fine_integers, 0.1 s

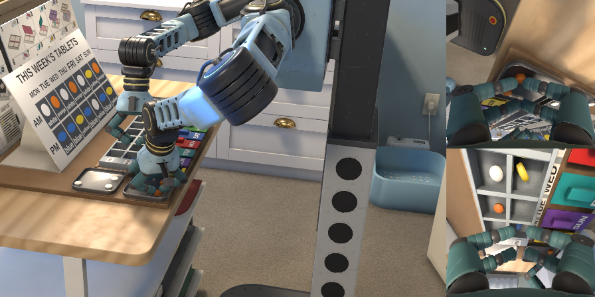R 380 124 831, -4 27 -96, -99 -15 -1, 13, tips 19 -14 109, 19 15 110, -19 13 109, -19 -14 109. L 294 239 802, 20 -34 -92, 86 51 0, 6, tips 19 10 109, 19 -12 109, -19 -7 108, -19 7 109. Base. Camera -85 1421 1492, 17 -88 -43, -98 -21 3
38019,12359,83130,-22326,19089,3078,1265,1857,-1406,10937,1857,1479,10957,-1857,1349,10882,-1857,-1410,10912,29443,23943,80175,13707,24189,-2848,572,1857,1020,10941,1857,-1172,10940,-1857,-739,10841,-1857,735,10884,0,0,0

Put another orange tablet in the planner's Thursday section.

37747,5041,83360,-24758,16317,3495,1256,1857,-1355,10939,1857,1411,10952,-1857,1399,10926,-1857,-1411,10890,29437,23867,80366,13704,24189,-2835,0,1857,829,10875,1857,-922,10822,-1857,-745,10783,-1857,718,10829,-2,12,2
